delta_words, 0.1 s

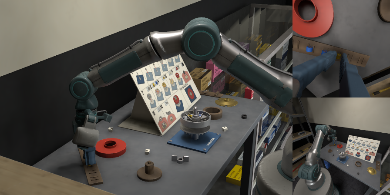R -188 687 1161, 2 100 -8, 29 -8 -95, 15. Base. Camera 719, 0 38 93, 100 1 0

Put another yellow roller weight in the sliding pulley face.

R down 11 tipaway 0 B500500500
